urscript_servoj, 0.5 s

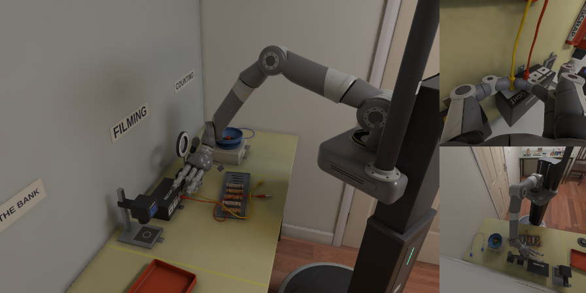R joints -18 67 12 82 38 48 -155, 537 445 36, -24 63 -74, -45 61 66, 5, tips 0 -17 157, 30 103 174, 0 11 160, -30 108 170. Torso joints 854. Base. Camera -378 960 834, 70 -52 -49, -60 -80 -1
servoj([-0.3167, 1.1753, 0.2103, 1.4375, 0.6657, 0.8443, -2.7002])
rq_move(247)
set_thumb([0.000, -0.017, 0.157])
set_index([0.030, 0.103, 0.174])
set_middle([0.000, 0.011, 0.160])
set_ring([-0.030, 0.108, 0.170])
set_torso([0.854])
set_base([0.000, 0.000, 0.0000])

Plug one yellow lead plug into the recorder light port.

servoj([-0.3175, 1.1766, 0.2095, 1.4279, 0.6622, 0.8473, -2.6967])
rq_move(255)
set_thumb([0.000, -0.012, 0.155])
set_index([0.030, 0.106, 0.171])
set_middle([0.000, 0.004, 0.156])
set_base([0.000, 0.000, -0.0002])
